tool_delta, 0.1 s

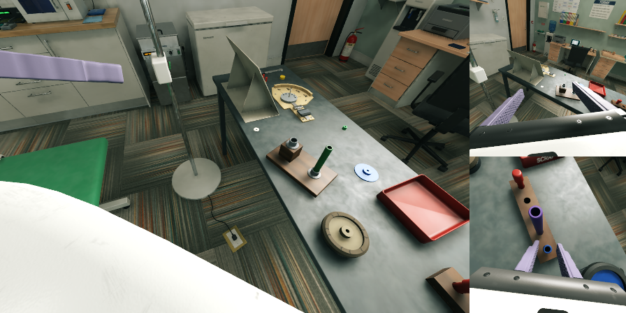R 631 485 -192, 7 92 39, 98 0 -18, 46. L -226 137 295, 67 39 63, 74 -28 -61, 128. Base. Camera 569, 0 77 64, 100 0 0

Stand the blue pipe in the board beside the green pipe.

R494500515500500500500 L500500500
